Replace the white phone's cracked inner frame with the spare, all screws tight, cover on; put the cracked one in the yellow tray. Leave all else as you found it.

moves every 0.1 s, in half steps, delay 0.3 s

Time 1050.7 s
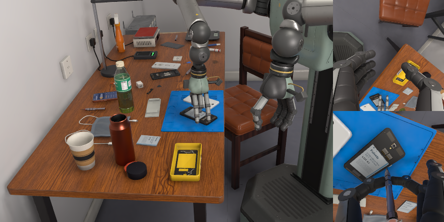C530 R516674559490600500502500400005t500487629i523581644m500510631r477581644e512573625 L563636465484598493411483459053t500536645i523466646m500466646r477466646e641552442

R497502505500612500500e503492483
R500502504500572500500
R501502503500526500500
R501502503
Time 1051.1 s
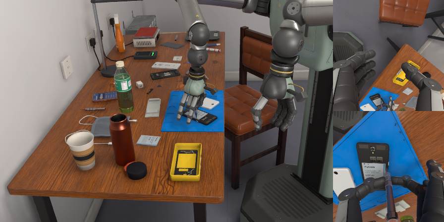C530 R515674559494600506424499435005t500487629i523581644m500510631r477581644e513571620 L563635465484598493411483459053t500536645i523466646m500466646r477466646e641552442

hold
R502500504t500521485m500466467
R501494503
R499486502500492500500
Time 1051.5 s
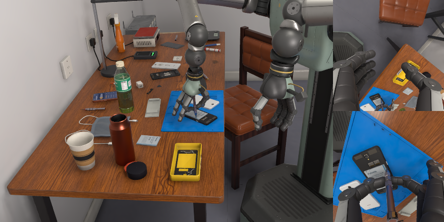C530 R515674560495600508412500452005t500487629i523581644m500510631r477581644e513571620 L563636465484598493411483459053t500536645i523466646m500466646r477466646e641552442

R502486501500450500500
R504494500500406500500e505476503
R505498499500386500500
R505498499500382500500
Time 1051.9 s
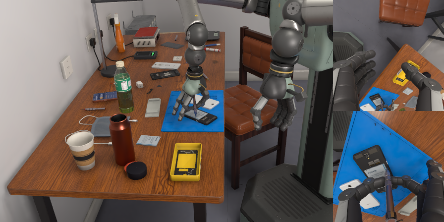C530 R514673560495600507416500446005t500487629i523581644m500510631r477581644e513570621 L563636464484598493411483459053t500536645i523466646m500466646r477466646e641552442

R504498500500382500500e504482516
R505500503498382499500
R504498505498382499500e505484519
R504498505500382500500
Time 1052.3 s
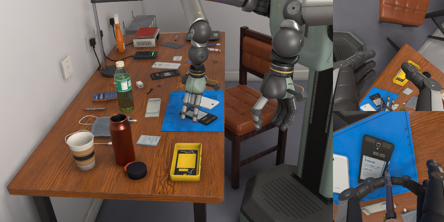C530 R515672559491600501485500401005t500487629i523581644m500510631r477581644e515565623 L563636464484598493411483459053t500536645i523466646m500466646r477466646e641552442

R504498505499384502500
R504500505500382500500e504488516
R502498504498380499500
R501498505498380499500e507482504
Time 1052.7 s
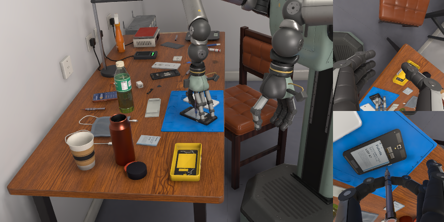C530 R516672559494600493574500433005t500487629i523581644m500510631r477581644e515562628 L563636464484598493411483459053t500536645i523466646m500466646r477466646e641552442

R500498507499382502500
R501498505499382502500
R500498504500384500500
R497498505500384500500e501496482
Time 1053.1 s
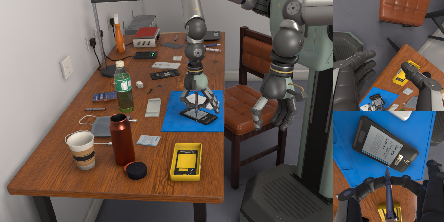C530 R516672560501600490600500505005t500487629i523581644m500510631r477581644e517558629 L563635465484598493411483459053t500536645i523466646m500466646r477466646e641552442

R498500503500386500500e494512490
R498500503500386500500e491522492
R498498503499386502500e490528489
R499498502499382502500e489528487
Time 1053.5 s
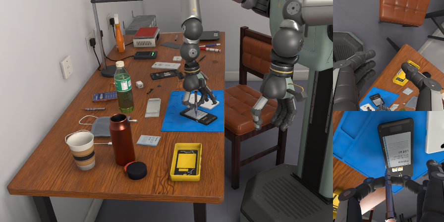C530 R516672561507600494560500580005t500487629i523581644m500510631r477581644e517557626 L563636464484598493411483459053t500536645i523466646m500466646r477466646e641552442

R497500501500380500500
R497500501500380500500e500506469
R497498498500382500500
R498498499500382500500
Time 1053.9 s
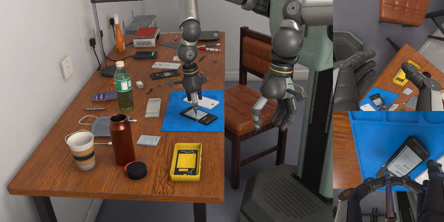C530 R516672561509600501478500598005t500487629i523581644m500510631r477581644e516561623 L563635465484598493411483459053t500536645i523466646m500466646r477466646e641552442

R498496499500382500500
R501498498500386500500
R501498498500420500500
hold
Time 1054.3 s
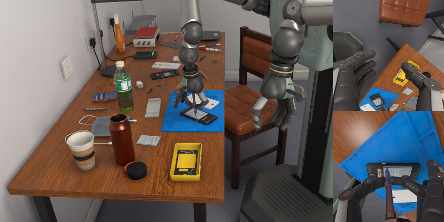C530 R515672561504600508410500544005t500487629i523581644m500510631r477581644e517558616 L563636464484598493411483458053t500536645i523466646m500466646r477466646e641552442

R500500504498494499500
R500500504
hold
hold
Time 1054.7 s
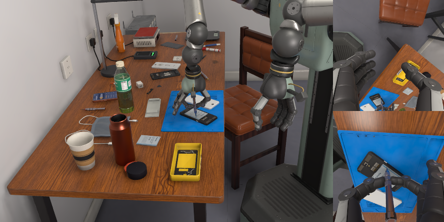C530 R515672560500600509400500499005t500487629i523581644m500510631r477581644e519556614 L563636464484598493411483459053t500536645i523466646m500466646r477466646e641552442

R502506501
R502514501
R502512501
R502504501499504502500
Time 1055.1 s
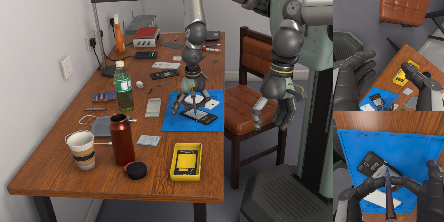C530 R514673560500600509400500499005t500487629i523581644m500510631r477581644e518556614 L563636464484598493411483459053t500536645i523466646m500466646r477466646e641552442

R502502504500538500500
R503502507500580500500
R500502507500604500500
R502502508500612500500
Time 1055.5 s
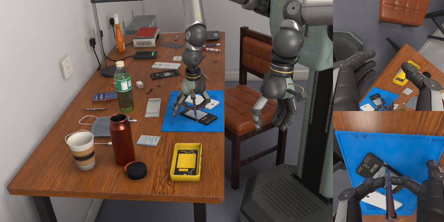C530 R515674560501600509402500518005t500487629i523581644m500510631r477581644e518558614 L563636464484598493411483459053t500536645i523466646m500466646r477466646e641552442

R503502507500612500500e488526532
R504502505500612500500
R506502506500612500500
R507502504500612500500
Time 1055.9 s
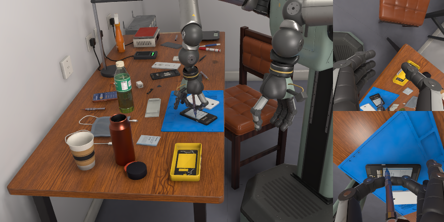C530 R515674561507600504446500584005t500487629i523581644m500510631r477581644e515564621 L563636465484598493411483459053t500536645i523466646m500466646r477466646e641552442

R505502503500612500500
R505502503500610500500e494528529
R506502501500610500500
R507502500498612499500e497522524
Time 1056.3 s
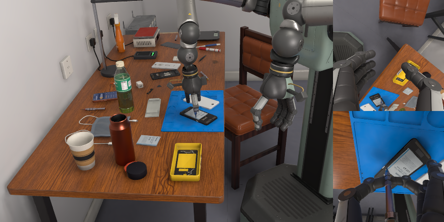C530 R516674561508600498516500599005t500487629i523581644m500510631r477581644e513570629 L563636465484598493411483459053t500536645i523466646m500466646r477466646e641552442

R507502500498612499500
R505502499500608500500
R503502499501574498500
R503502502501530498500
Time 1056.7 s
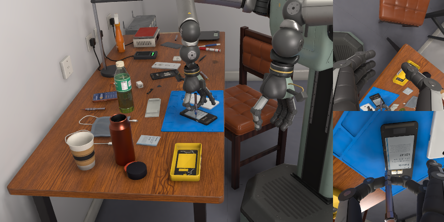C530 R516674561504600491588501547005t500487629i523581644m500510631r477581644e513574635 L563635465484598493411483459053t500536645i523466646m500466646r477466646e641552442

R502502501500508500500
hold
hold
hold
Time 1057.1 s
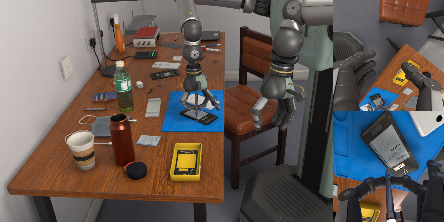C530 R516674561502600491597500525005t500487629i523581644m500510631r477581644e512576636 L563636465484598493411483458053t500536645i523466646m500466646r477466646e641552442

R503494499
R501486498
R501486498
hold
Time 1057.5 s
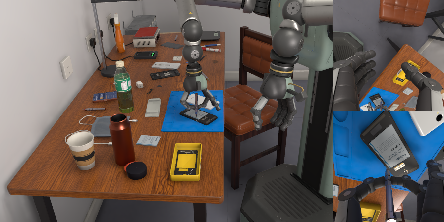C530 R517673560502600491597500525005t500487629i523581644m500510631r477581644e512576636 L563636465484598493411483459053t500536645i523466646m500466646r477466646e641552442

hold
hold
hold
R501498503500492500500
R500498504500454500500e502486492
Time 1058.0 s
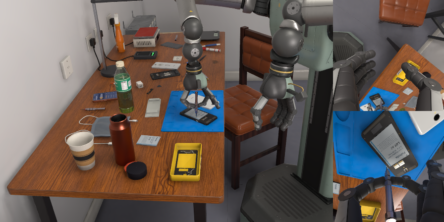C530 R517672560502600491597500525005t500487629i523581644m500510631r477581644e512575636 L563635465484598493411483459053t500536645i523466646m500466646r477466646e641552442

R500500504500412500500
R498500503500392500500
R498498503498390499500
R498498503498390499500e504478474
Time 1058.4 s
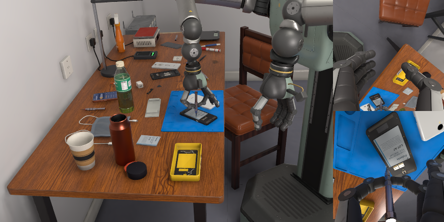C530 R516672561506600493577500564005t500487629i523581644m500510631r477581644e513573635 L563636465484598493411483459053t500536645i523466646m500466646r477466646e641552442

R498498503499392502500
R497498501499390502500
R497498501500390500500
R497498501500390500500e510470459
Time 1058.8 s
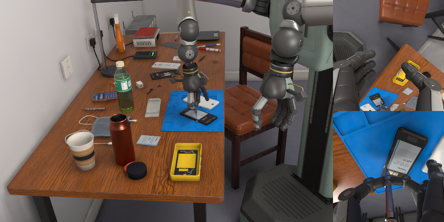C530 R516672561509600499506500600005t500487629i523581644m500510631r477581644e513569630 L563636465484598493411483459053t500536645i523466646m500466646r477466646e641552442

R499498502500390500500
R498498499500390500500
R498498499500390500500
R500498500500388500500
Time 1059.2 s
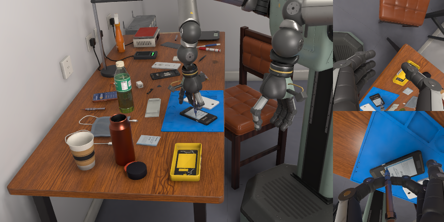C530 R515672561506600506430500572005t500487629i523581644m500510631r477581644e515563622 L563636464484598493411483459053t500536645i523466646m500466646r477466646e641552442

R500498500500398500500
R502498501500436500500e509480485
R500498500498478499500
hold
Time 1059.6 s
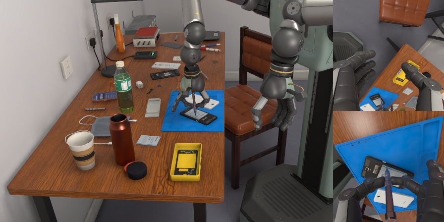C530 R514672561500600509400500509005t500487629i523581644m500510631r477581644e518557615 L563636464484598493411483459053t500536645i523466646m500466646r477466646e641552442

R501500503
hold
hold
R502508501
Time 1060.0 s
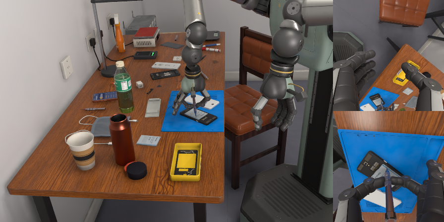C530 R514672560500600509400500499005t500487629i523581644m500510631r477581644e518556615 L563636464484598493411483459053t500536645i523466646m500466646r477466646e641552442

R503516502
R503512502
R502502501499508502500
R501502503500546500500
R501502505500588500500
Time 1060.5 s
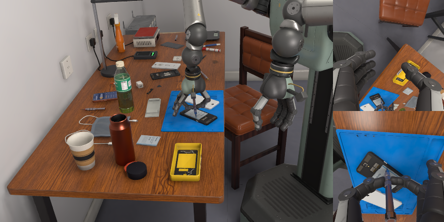C530 R515674560500600509400500499005t500487629i523581644m500510631r477581644e518557614 L563636464484598493411483459053t500536645i523466646m500466646r477466646e641552442

R501502505500606500500
R502502508500610500500
R503502507500612500500e488528532
R503502507500612500500
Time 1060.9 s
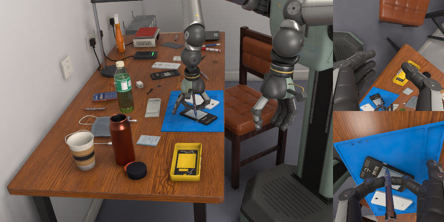C530 R515674561503600508409500541005t500487629i523581644m500510631r477581644e516562618 L563636464484598493411483458053t500536645i523466646m500466646r477466646e641552442

R506502506500612500500
R506502506500612500500
R505502503500612500500e494526529
R505502503501612498500
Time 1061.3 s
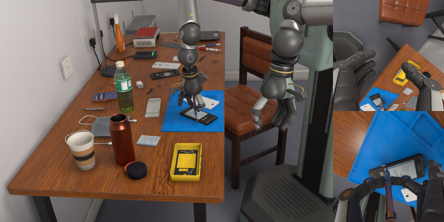C530 R515674561508600501478500598005t500487629i523581644m500510631r477581644e514568626 L563636464484598493411483458053t500536645i523466646m500466646r477466646e641552442

R508502502501612498500
R506502501500610500500
R506502501500612500500e498520515
R504502500500604500500
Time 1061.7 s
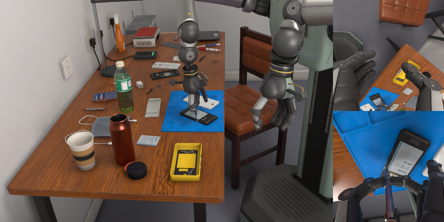C530 R516674561508600495549500587005t500487629i523581644m500510631r477581644e513573633 L563636465484598493411483459053t500536645i523466646m500466646r477466646e641552442

R504502500500566500500
hold
hold
R501502503501502498500
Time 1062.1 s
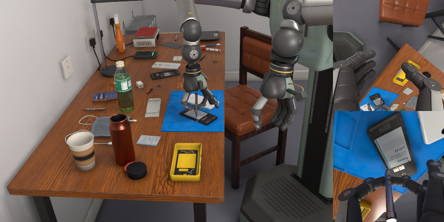C530 R517674561502600491595501530005t500487629i523581644m500510631r477581644e512576636 L563635465484598493411483459053t500536645i523466646m500466646r477466646e641552442

hold
hold
R503494499
R501486498
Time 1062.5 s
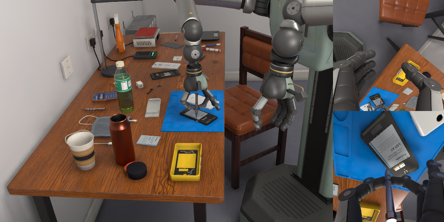C530 R517674561502600491597500525005t500487629i523581644m500510631r477581644e512576636 L563636465484598493411483459053t500536645i523466646m500466646r477466646e641552442

R501486498
hold
hold
hold
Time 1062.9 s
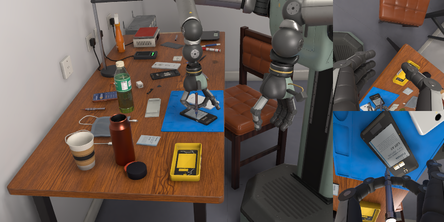C530 R516673560502600491597500525005t500487629i523581644m500509631r477581644e512576636 L563636465484598493411483459053t500536645i523466646m500466646r477466646e641552442

hold
R501500503500492500500
R500498504500454500500t500522483m500467467
R499498506500412500500e502484489
R497498505499394502500
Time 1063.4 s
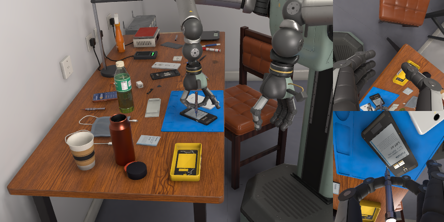C530 R517672560503600491595500532005t500487629i523581644m500510631r477581644e512575636 L563636465484598493411483459053t500536645i523466646m500466646r477466646e641552442

R498498503497392501500
R499498502500390500500e503478472
R498500503500388500500
R497498501500390500500
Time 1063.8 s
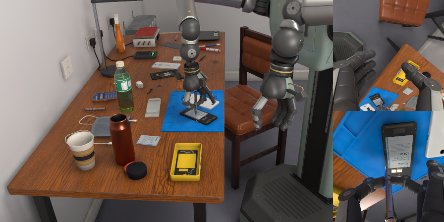C530 R516672561508600495546501589005t500487629i523581644m500510631r477581644e513572633 L563636465484598493411483459053t500536645i523466646m500466646r477466646e641552442

R497498501500390500500e507472460
R497498501500390500500
R499498502500390500500
R500498500500390500500
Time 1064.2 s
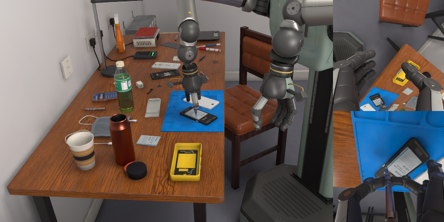C530 R515672561508600503465500594005t500487629i523581644m500510631r477581644e514566626 L563635465484598493411483459053t500536645i523466646m500466646r477466646e641552442

R498498499500390500500
R498498499498390499500e515472467
R500498500498398499500
R502498501500436500500
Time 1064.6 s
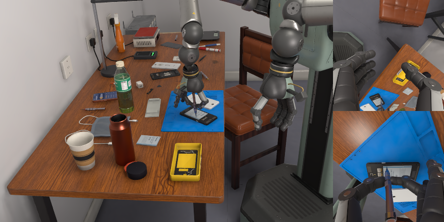C530 R515672561503600509407500538005t500487629i523581644m500510631r477581644e516561618 L563636464484598493411483459053t500536645i523466646m500466646r477466646e641552442

R502498501499476502500
hold
hold
R502510501
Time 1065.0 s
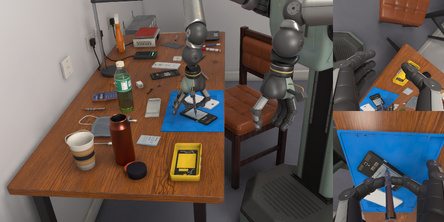C530 R515672560499600509400499499005t500487629i523581644m500510631r477581644e518557615 L563636464484598493411483459053t500536645i523466646m500466646r477466646e641552442

R502518501
R502512501
R502502501500508500500
R501502503500546500500
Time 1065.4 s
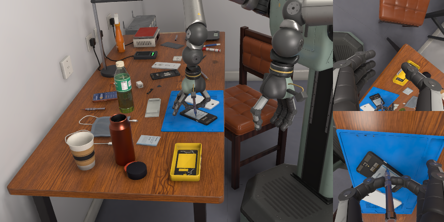C530 R515674560499600509400500499005t500487629i523581644m500510631r477581644e518558614 L563636464484598493411483458053t500536645i523466646m500466646r477466646e641552442

R501502505500588500500
R500502507500606500500
R503502507500612500500
R503502507500612500500e488528532
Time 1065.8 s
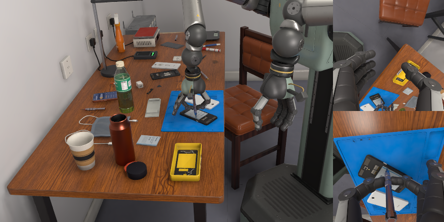C530 R515674561503600508409500541005t500487629i523581644m500510631r477581644e516561616 L563636464484598493411483458053t500536645i523466646m500466646r477466646e641552442

R503502507500612500500
R504502505500614500500
R506502506500612500500
R506502506500612500500e494526534
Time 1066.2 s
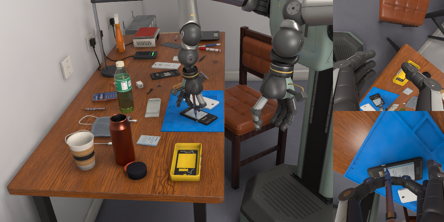C530 R515674561508600504458500591005t500487629i523581644m500510631r477581644e514567624 L563636464484598493411483459053t500536645i523466646m500466646r477466646e641552442

R505502503500612500500e496522530
R506502501500612500500
R506502501500612500500
R504502500500612500500
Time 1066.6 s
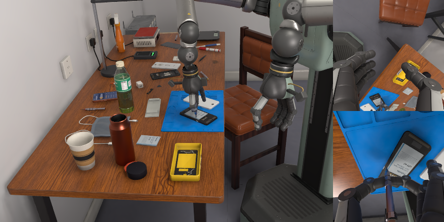C530 R516674561507600495548501588005t500487629i523581644m500510631r477581644e513572631 L563636465484598493411483458053t500536645i523466646m500466646r477466646e641552442

R504502500500604500500e499514506
R503502502500566500500
R503502502501524498500
hold
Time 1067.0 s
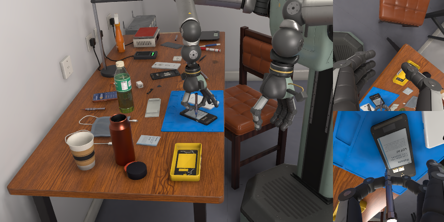C530 R516674561502600491594501535005t500487629i523581644m500510631r477581644e512576636 L563635465484598493411483459053t500536645i523466646m500466646r477466646e641552442

R501502503500502500500
hold
hold
R503494499
